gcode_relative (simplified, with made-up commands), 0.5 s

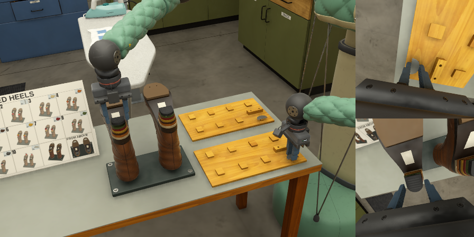R 1020 -201 284, 0 0 -100, -93 37 0, 49. L 507 93 32, 0 0 -100, -35 -94 0, 21. Base. Camera 1377 656 886, -46 -68 -57, -80 60 -7

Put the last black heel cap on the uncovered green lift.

T1 G91 G1 X0.5 Y0.9 Z3.9 A0.0 B0.0 C0.0 S13.5
T2 G91 G1 X-0.2 Y-0.3 Z0.3 A0.0 B0.0 C0.0 S10.5
